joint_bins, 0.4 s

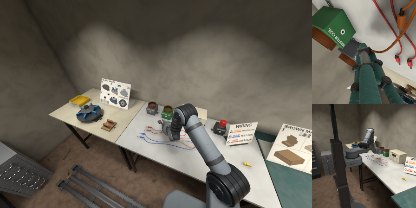R joints 0 -48 61 116 33 -60 105, 631 366 85, 69 43 -58, -49 -31 -81, 16. Torso joints 858. Base. Camera 19 200 842, 71 29 -64, 37 -93 0

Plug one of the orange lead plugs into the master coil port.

84 152 135 98 218 143 95 1 128 128 128 128
